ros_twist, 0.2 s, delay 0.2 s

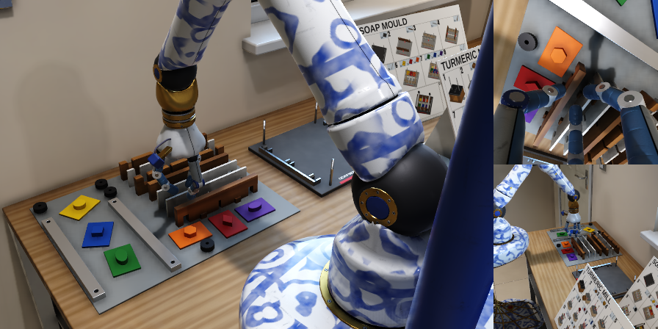R 510 -37 87, 0 0 -100, 99 -16 -1, 25, tips 0 -23 145, 17 10 145, -17 10 145. Base. Camera -131 470 662, 57 -62 -54, -73 -68 1

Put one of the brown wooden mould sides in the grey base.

twist: {linear: {x: 0.004, y: 0.003, z: -0.031}, angular: {x: 0.00, y: 0.00, z: 0.00}}
gripper: {position: 0.033}
thumb: {thumb_x: 0.000, thumb_y: 0.007, thumb_z: -0.001}
index: {index_x: -0.010, index_y: -0.002, index_z: -0.001}
middle: {middle_x: 0.010, middle_y: -0.002, middle_z: -0.001}
cmd_vel: {linear: {x: 0.000, y: 0.000}, angular: {z: 0.00}}
